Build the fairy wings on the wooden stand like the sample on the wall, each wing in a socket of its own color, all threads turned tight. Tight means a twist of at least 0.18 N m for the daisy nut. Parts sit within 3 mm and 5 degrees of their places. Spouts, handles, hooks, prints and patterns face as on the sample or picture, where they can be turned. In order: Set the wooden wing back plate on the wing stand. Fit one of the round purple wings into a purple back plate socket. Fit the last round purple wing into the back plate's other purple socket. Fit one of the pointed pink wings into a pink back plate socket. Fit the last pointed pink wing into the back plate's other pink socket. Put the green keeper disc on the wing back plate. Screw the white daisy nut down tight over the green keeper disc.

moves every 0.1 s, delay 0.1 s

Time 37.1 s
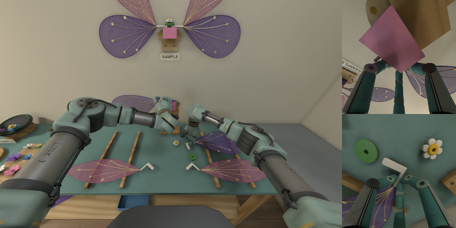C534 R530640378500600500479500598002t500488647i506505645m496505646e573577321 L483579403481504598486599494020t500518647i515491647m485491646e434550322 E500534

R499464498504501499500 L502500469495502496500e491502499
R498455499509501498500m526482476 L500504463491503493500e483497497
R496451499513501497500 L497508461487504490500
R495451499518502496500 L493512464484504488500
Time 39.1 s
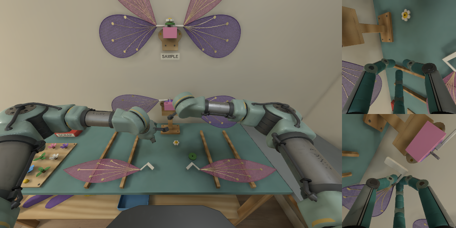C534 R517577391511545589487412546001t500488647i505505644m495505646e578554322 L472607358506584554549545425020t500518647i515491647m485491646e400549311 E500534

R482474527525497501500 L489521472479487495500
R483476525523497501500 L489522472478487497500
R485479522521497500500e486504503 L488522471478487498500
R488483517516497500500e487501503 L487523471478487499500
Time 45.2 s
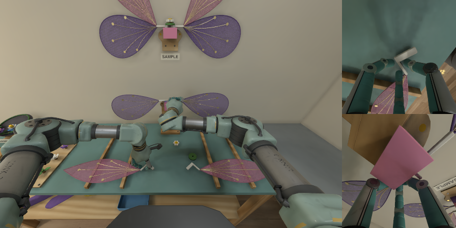C534 R508579405519507598484402510001t500488647i504505644m494504646e563567324 L464640337501600501575500434024t500520647i517490647m483490646e401562311 E500534

hold
hold
hold
hold
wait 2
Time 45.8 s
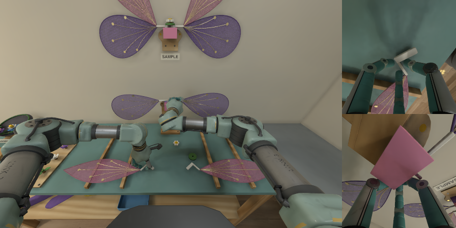C534 R508579405519507598484402510001t500488647i504505644m494504646e563567324 L464641337501600501575500434024t500520647i517490647m483490646e401562311 E500534

Rt500513493i488491491m515491489 L500498496501498500500t500495500i495503500m504502500
R501497499t500499500i499500500m501500500 L500498494501497500500
R503497499t500498500i501501500m499501500 L499498493500496500500t500495500i495503500m504502500
R504497499t500498500i503501500m499501500 L499498494500496500500t500495500i495504500m504502500
R505497498t500498499i503501499m498501499 Lt500495500i495503500m504502500
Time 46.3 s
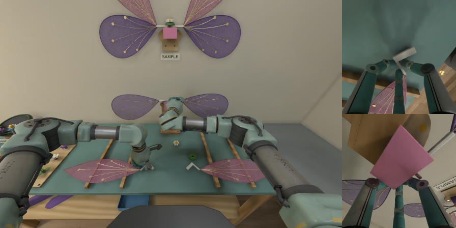C534 R508579405519507598484402510006t500485647i505507645m492505647e564567324 L464641335501600501577500437014t500515647i512492647m486492647e400561311 E500534

R505498498t500496499i506502500m494504499 Lt500497500i495503500m504503500
Rt500496499i507502502m493504500 Lt500500499i499501499m505503500
Ri507502502 Lm505504499
Rt500499500i505501502 Lt500500499m506504499
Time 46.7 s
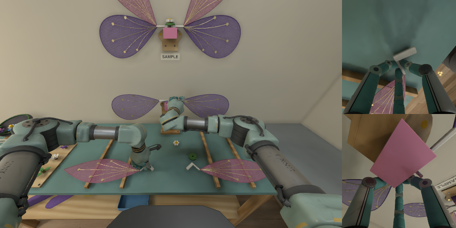C534 R509579405519507598484402510015t500481647i510508644m488508646e564567324 L463640335501600501578500438009t500514647i509494648m489493647e400561311 E500534

Rt500502500m499500500 Lm506504499
Ri503500501 Lt500495498i494504497m506504496
Ri503500501 Lt500485493i483510489m516511488
Ri503500501 Lt500477487i474515480m524516478
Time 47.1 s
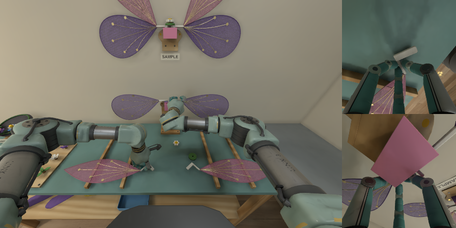C534 R509579405519507598484402510019t500482646i514509646m485509647e565567324 L463640335501600501578500438006t500515647i509495646m494495647e400561311 E500534

Ri503499501 Lt500476485i473516477m526517476
Ri503499501 Lt500476485
hold
R500498496i503499500 L500496499t500477486
R499498491 L500491499
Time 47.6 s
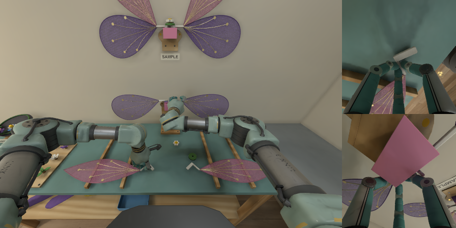C534 R509579405519507598484402510020t500482646i515509647m485509647e565567324 L463640335501600501578500438001t500513646i506496645m496495645e400561311 E500534

R497498483499500501500e503502499 L500482499501500500500
R497498473497499503500e504504499 L501470499503501501500
R498501466493498506500i500501500 L502460502506503502500
R501505462490497508500i498501500 L503453506509505503500
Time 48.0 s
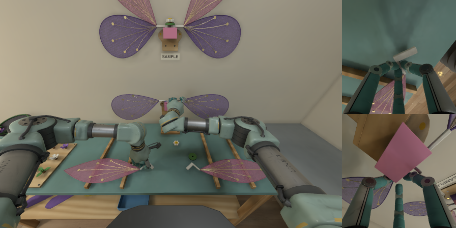C534 R509579399518509598486402511021t500482646i518508647m485509647e567569324 L463635335501600502578501438001t500513646i506496645m496495645e399556310 E500534

R506509463486497511500 L505452511513507504500
R510514466484497513500e522512494 L507455517516509505500e506474502
R512517469482497515500 L508458521519511506500
R513519471481497516500 L508461525520511506500
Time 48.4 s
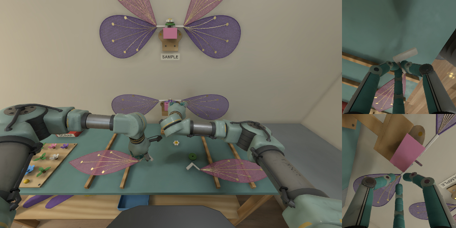C534 R509582389513523596495403524020t500482646i516509647m485509647e571572323 L464622338498599514574511433001t500513646i506496645m496495645e400548311 E500534

R512519472481498516500 L508462526521512507500
R512519472481499516500 L508463526521512507500
R512519473480501516500 L508464526521512508500m526517477
R512518473480502515500 L508465525521511508500
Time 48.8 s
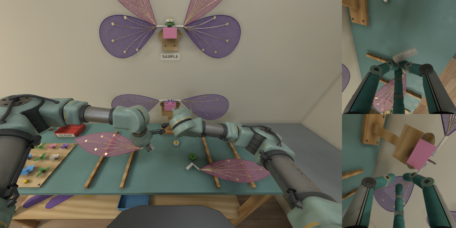C534 R514590380504546588512412546020t500482646i516509647m485509647e580576319 L466609349494592539562534429001t500513646i506496645m495496645e403540311 E500534

R512518473480504515500 L508465525521511509500
R512518474480505514500 L508466525521511509500
R512519474480506514500 L508466525521511510500
R512519474479507513500 L508466525521510510500
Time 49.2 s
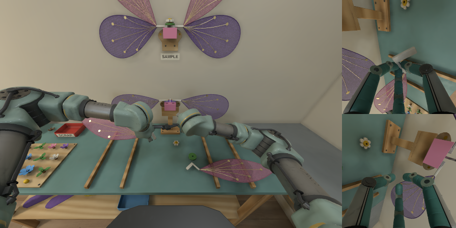C534 R517597371498565576527427563020t500482646i516509647m485509647e586577317 L469598358491580559549555432001t500513646i505496645m495496645e406536312 E500534

R512519474479508512500 L508467525521509511500
R512519474479509511500 L509468526520509511500
R512520473479510510500 L511470527520509511500
R512520473479511509500 L513473529520508512500
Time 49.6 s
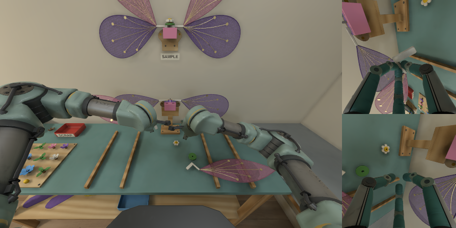C534 R521604363495580560541447574020t500482646i516509647m485509647e591576316 L471587367490564576535574442001t500513646i505496645m495496645e410534313 E500534

R512521473479511507500 L515475530521508512500
R512521472479512506500 L516477531521507513500
R513522472479512504500 L517477531521507513500
R512523471478513503500 L518477532521506513500
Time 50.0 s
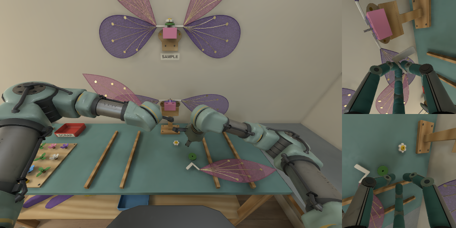C534 R525611354494591540554469578020t500482646i516509647m485509647e595575314 L475579377490544589519589458001t500513646i505495645m495496645e415536316 E500534

R513523470478513501500 L518477533521506513500
R513524469478513500500 L518477534521505512500
R513524470479512499500 L518477532520505512500
R512522472481511499500 L516479529519504511500e520503506
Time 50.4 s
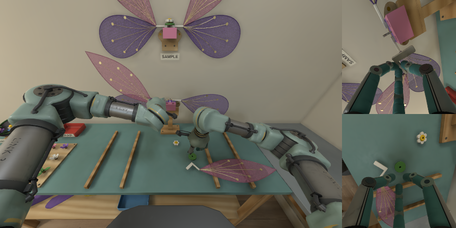C534 R529619344497598518565488575020t500482646i516509647m485509647e597573313 L481572389490522597504597478001t500513646i505495645m495496645e421539319 E500534

R510518477485509499500 L513482524515504509500
R507513482489507499500 L509486517512503507500
R504508488493505499500 L505491510
L502495504
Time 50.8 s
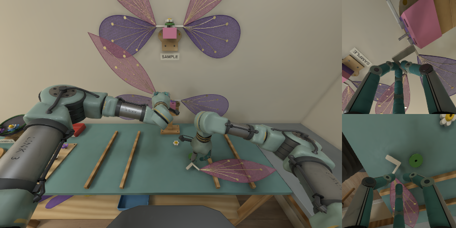C534 R532626337499600502572499569020t500482646i516509647m485509647e598574312 L485566397493505600494600494001t500513646i505495645m495496645e426539320 E500534

R500501497498501499500
hold
hold
hold
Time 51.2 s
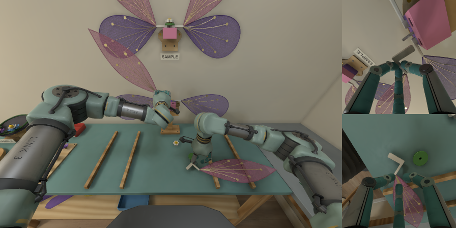C534 R533627336500600500573500568020t500482646i516509647m485509647e598574312 L486566398493504600493600496001t500513646i505495645m495496645e426539320 E500534

hold
hold
R499498499
R498498499 L498498499
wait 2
R499499499
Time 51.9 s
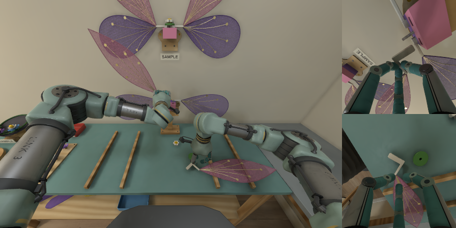C534 R533627336500600500573500568020t500482646i516509647m485509647e598574312 L485566398493504600493600496001t500513646i505495645m495496645e426539320 E500534

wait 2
Rt500498500i501501500m498501500 L501503498502501501500
L502507498503501501500
L502508498
Ri501500500 L502506498
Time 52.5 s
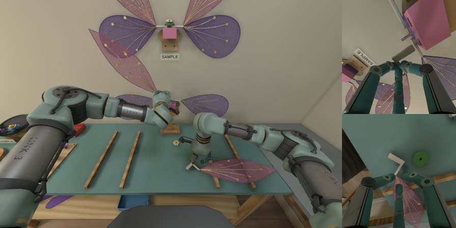C534 R533627336500600500573500568022t500481646i516510647m484510647e598574312 L486567398494502600492600497001t500513646i505495645m495496645e426540320 E500534

hold
L500501498
hold
hold
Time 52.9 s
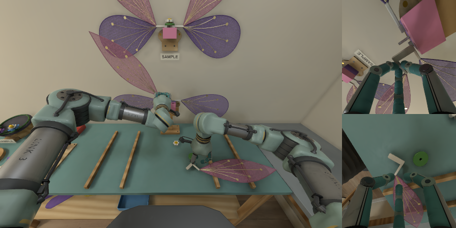C534 R532627336500600500573500568024t500480646i517510647m483510647e598574312 L486569398494501600492600498001t500513646i505495645m495496645e426542320 E500534

L499500499
L499501499
L499503499
L499504499
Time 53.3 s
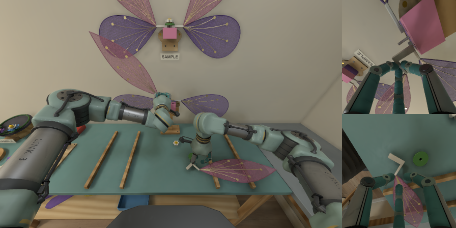C534 R533627336500600500573500568024t500480646i517510647m483510647e598574312 L486569398494501600492600498001t500513646i505495645m495496645e426543321 E500534

L499506499
L499506499e503503501
L499505498
hold
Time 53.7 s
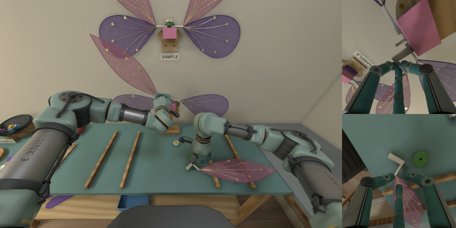C534 R533627336500600500573500568024t500480646i517510647m483510647e598574312 L486571398494501600492600498001t500513646i505495645m495496645e427544321 E500534

hold
hold
hold
R499502500 L500500499
R498506501 L500502499
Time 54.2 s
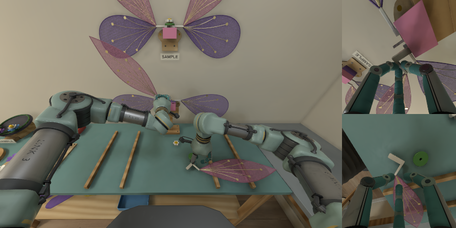C534 R533627336500600500573500568024t500480646i517510647m483510647e598574312 L486572398494501600492600498001t500513646i505495645m495496645e427544321 E500534

R497513502e494517499 L500506499
R496519503 L499510499
R497524503 L499514499
R497525503 L499515499
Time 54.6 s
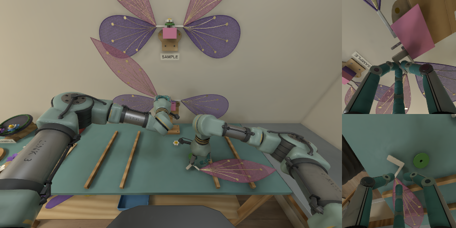C534 R532630337500600499573500568024t500480646i517510647m483510647e597577312 L486574398494501600492600498001t500513646i505495645m495496645e427546321 E500534

R498523502 L499514499
R498518501 L499512499e503507501
R499513499 L499507499
R499508499 L499504498
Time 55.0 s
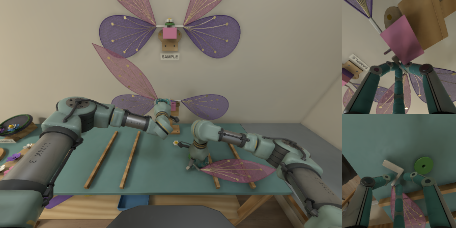C534 R531639338500600499573500568024t500480646i517510647m483510647e595584311 L486579398494501600492600498001t500513646i505495645m495496645e428549321 E500534

L499501498
hold
hold
hold
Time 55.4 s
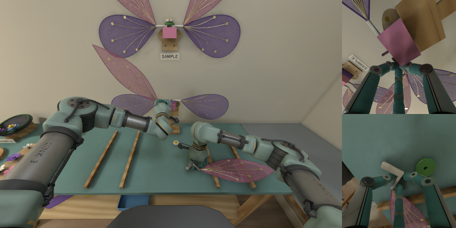C534 R531640338500600500573500568024t500480646i517510647m483510647e595585311 L486579398494501600492600499001t500513646i505495645m495496645e428549322 E500534

R500499497500502500500t500505500i495497500m504497500 Lt500488494i486509491m515509490
R501499494500504500500 L499499499t500501500i499500500m501500500
R502499493500504500500t500505500i495497500m504497500 L499498499t500502500i501499500m499499500
R502499494501504500500t500505500i495497500m505498500 Lt500503499i502499499m498499499
R501499496t500505500i495497500m505498500 Lt500503500i503499499m498499499
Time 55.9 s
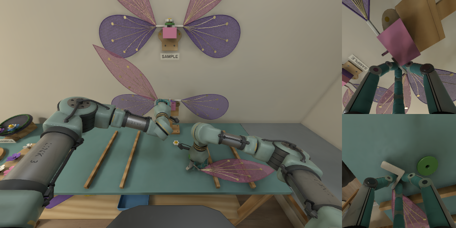C534 R532640337500600500575500566014t500485647i513507647m487507647e596584310 L486579398494501600492600498006t500515646i506493646m493494647e428549322 E500534

R500499497t500499500i495497500m505497500 Lt500506500i508497500m492496500
R500499498500501500500i499499499m505496499 Lt500504500i510497501
Rt500499499m506495499 Lt500501501i510497502m493497501
Rm506496499 Li505499501
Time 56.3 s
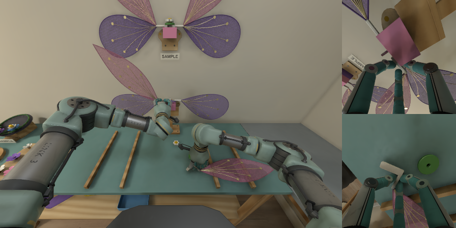C534 R532640336500600500577500564008t500484647i509505647m492506647e597584310 L486579398494501600492600498021t500520646i515490646m486491646e428549322 E500534

Rt500505498i494496497m505496497 Lt500499500m498500500
Rt500515493i482490489m515490488
Rt500523487i473485480m524485478 Lm499500500
Rt500524485i473484477m526483475 Lt500501500
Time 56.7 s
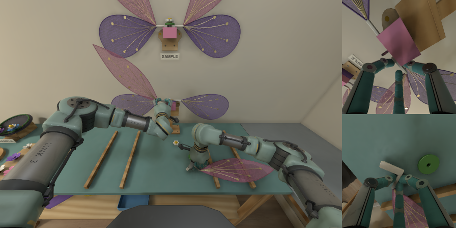C534 R532640336500600500577500564003t500486646i506504645m495504646e597584310 L486579398494501600492600498022t500519646i517490646m484491646e428549322 E500534

Rm526484477
R500497499t500523486i474485478 L500498498
R500493499 L500498493
R499486499 L500498486
R499475499502499499500 L498499477498502500500
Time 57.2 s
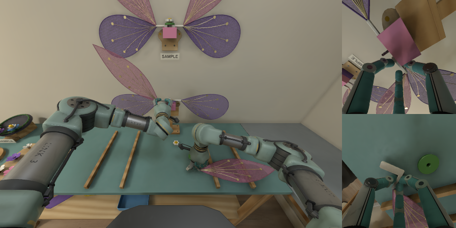C534 R532640336500600500577500564001t500487646i506504645m496504645e597584310 L486579398494501600492600498023t500520646i517490646m484490646e428549322 E500534

R499465500504498499500e499478507 L496501469495505499500e483496496
R498456504507496498500e498473509 L491504465491508499500e474489494
R496452509511494497500 L487507465487511498500e466482489
R494453515515491495500 L480511468484513498500e457478484
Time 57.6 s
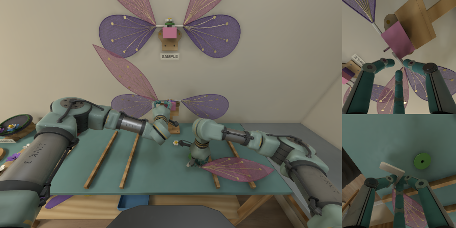C534 R532631337501600503576497565001t500487646i505504645m495504645e597578312 L485580390498506600492600494023t500520646i517490646m484490646e423549320 E500534

R493457520518489494500 L475515472482514497500e450476479
R492460524520489493500 L472517474480514497500
R491462525521488493500 L471519474479514496500
R491463526521488493500 L470519473478513496500
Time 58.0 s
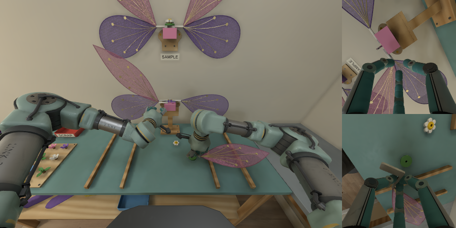C534 R530618343504598521568481571001t500487646i505504645m495504646e595569315 L479585381513523596493597477023t500520646i517490646m484490646e408542314 E500534

R492463526521488493500 L470520472477511496500
R492464526521488492500 L469521472476508496500e460481469
R492465525521489492500 L469522471475506497500e468481471
R493466525520489491500e488499505 L469522471475503499500e473485474
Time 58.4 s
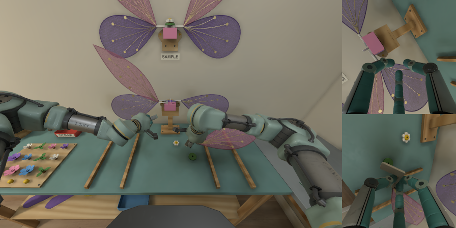C534 R528606352507590544556460572001t500487646i505504645m495504646e592564317 L470593372526545585493589455023t500520646i517490646m484490646e393537304 E500534

R493466525520489490500 L469522471475500500500e476492477
R493466525520489490500 L470521472475497503500e480498482
R493467525521490490500 L470521473476496505500e487499487
R492468525521490489500 L472520474476494508500e494497493
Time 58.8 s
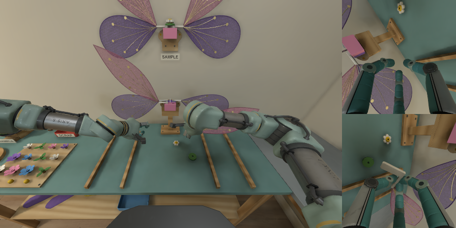C534 R525594363509575565541438566001t500487646i505504645m495504646e588563319 L459602362527569568493571430023t500520646i517490646m484490646e384533295 E500534

R490470526521491489500 L473520474477494510500e498496497
R488472528521491488500 L474520474478493512500e504496502
R486474529521492488500 L475520475479493513500e505499505
R484476530521492487500 L478518477480494513500e509498508
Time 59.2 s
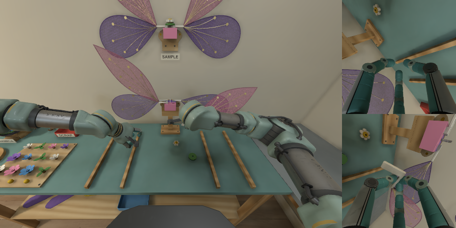C534 R521584372509557581526420554001t500487646i505504645m495504646e584566320 L450609353515585550492552415023t500520646i517490646m484490646e383532294 E500534

R483476531521493487500 L481515481483495512500
R482477532521493487500 L486511485487496510500
R483477532521494487500e486491505 L490507489491497507500
R482476533521494487500
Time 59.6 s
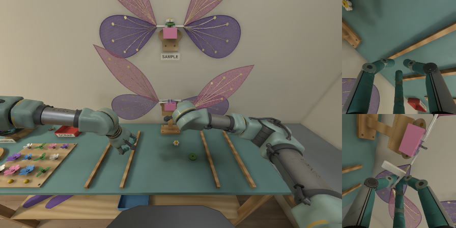C534 R516577383509537593511407536001t500487646i505504645m495504646e579566322 L443615347502594534492534406023t500520646i517490646m484490646e386531296 E500534

R482475533521494487500 L498501496497499502500
R483478531519494488500
R485480527517495490500
R490484521513496492500
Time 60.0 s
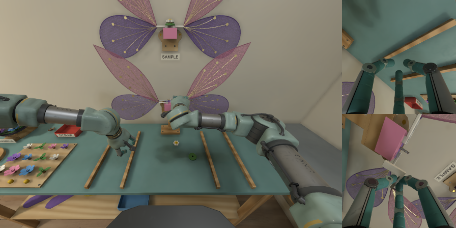C534 R510570394506515599497401515001t500487646i505504645m495504646e575562323 L442616346499595531492531405023t500520646i517490646m484490646e387530297 E500534

R493488514510498494500
hold
R499496502
R500498500501499500500
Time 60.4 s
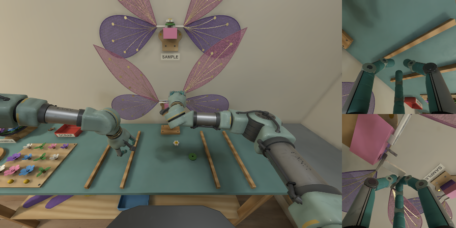C534 R507566398505504600490401504001t500487646i505504645m495504646e573561324 L442616346499595531492530405023t500520646i517490646m484490646e387530297 E500534

hold
hold
hold
hold
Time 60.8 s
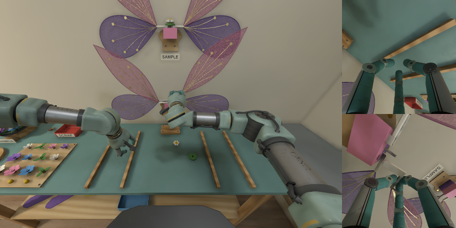C534 R507566399504503600490401504001t500487646i505504645m495504646e573561324 L442616346499595531492531405023t500520646i517490646m484490646e387530297 E500534

hold
R502498498
R503498498 L502499499
hold
hold
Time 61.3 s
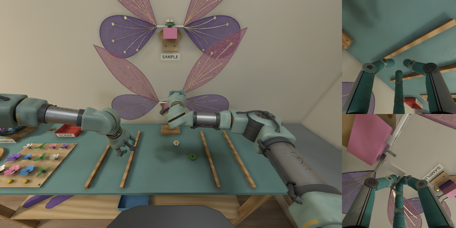C534 R507566399504503600490401504001t500487646i505504645m495504646e573561323 L442616346499595531492531405023t500520646i517490646m484490646e387530297 E500534

hold
hold
Lt500503501i502499501m497498501
Lt500518505i515491505m484491505
Lt500540506i535480506m465480506
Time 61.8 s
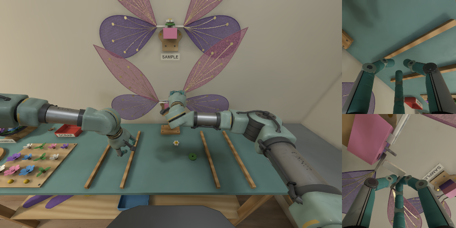C534 R507566398504503600490401504001t500487646i505504645m495504646e573561323 L443616346499595531492531405024t500520647i517490646m483490647e387530297 E500534

Lt500550501i543475501m454474500
Lt500541496i540477495m460477495
Lt500526494
Rm526484477 Lt500514496
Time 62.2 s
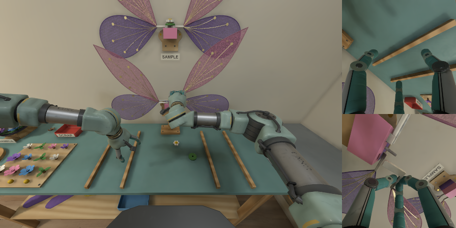C534 R507566398504503600490401504001t500487646i505504645m495504646e573561323 L443616346499595531492531405121t500570650i558466651m440466651e387530297 E500534

Ri476484478m525484477
hold
hold
R501500499502500500500e500500500 Lt500489500i492504500m507504500
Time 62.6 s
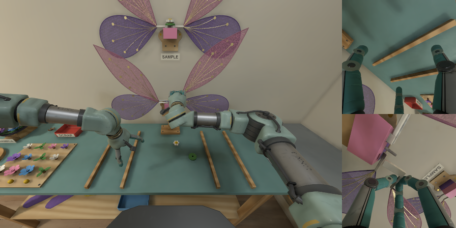C534 R507566398504503600490401504001t500487646i505504645m495504646e573561323 L443616346499595531492531405142t500584647i570459646m430459647e387530297 E500534

R501502499504499500500e500501500 Lt500486500i489506500m510506500
R501503499506499501500 Li490506500m510505500
R501504499506499501500m526484477 Lt500492500i496502500m503501500
R500504498i475484478 Lt500501500i498502500m503502500
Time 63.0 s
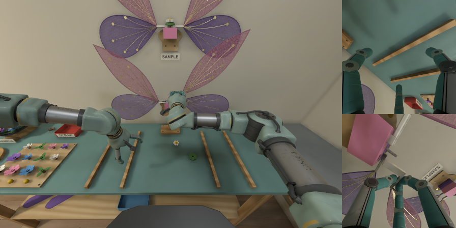C534 R507566399503500600491400501001t500487646i504504644m495503645e574561323 L443616346499595531492531405125t500571647i560465647m439465647e387530297 E500534

R500504498 Lt500501500
Lt500500499
R501500499501500500500 Lt500499500i499500500m499500500
Lt500494501i491505501m507504501
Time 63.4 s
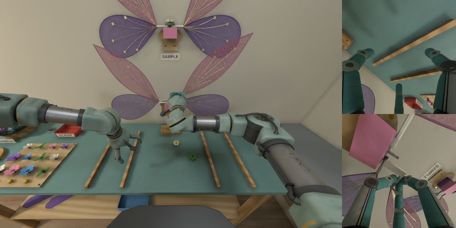C534 R507568398503497600492400497001t500487646i504504644m494503645e573563323 L443616346499595531492531405120t500569646i559467647m441466647e387530297 E500534

Lt500498500i499500500m501500500
Lt500494501i493504501m507504501
Lt500501499i504498499m498498499
hold
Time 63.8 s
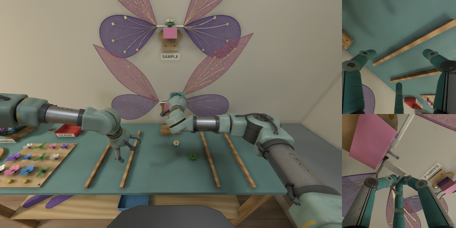C534 R507568399503496600492400497001t500487646i504504644m494503645e573564323 L443616346499595531492531405110t500565647i554469647m445469648e387530297 E500534

hold
R501499497 Lt500496500i496502500m502502500
R502500497 Lt500486500i489506500m510506500
R502501497 Li489506500
